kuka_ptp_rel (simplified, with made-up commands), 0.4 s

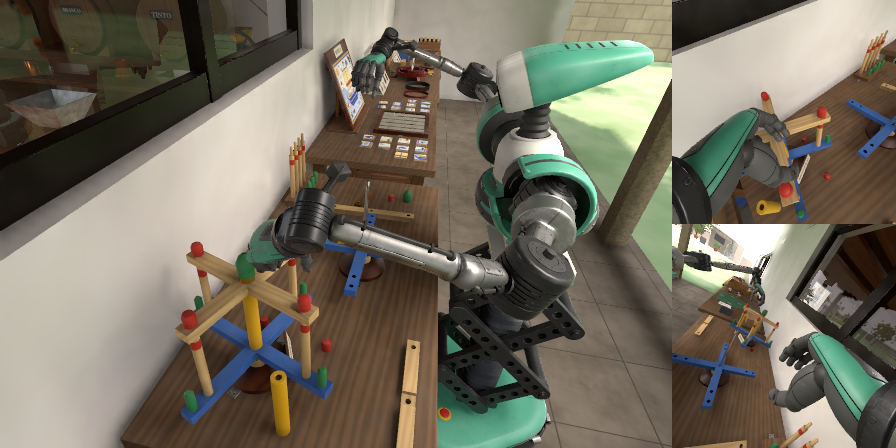R joints -41 109 68 83 158 -77 -53, 474 -270 434, 3 47 -88, 31 83 46, 46, tips 15 16 124, 21 77 125, 4 77 125, -12 78 122, -28 79 109. L joints 117 77 -89 65 121 -86 -16, 497 475 339, -13 -39 -91, -95 30 0, 46, tips 15 -16 125, 23 -77 126, 6 -77 125, -10 -40 66, -21 -39 59. Torso joints 249. Base. Camera 317 978 774, 17 -81 -56, -98 -22 2

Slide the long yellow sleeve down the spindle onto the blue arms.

R: PTP_REL {A1 0.03, A2 -0.01, A3 0.01, A4 0.07, A5 -0.02, A6 0.03, A7 0.05}
R: GRIP(46.4)
L: PTP_REL {A1 -4.73, A2 2.73, A3 1.27, A4 -9.84, A5 -1.38, A6 4.56, A7 -0.52}
L: GRIP(46.2)
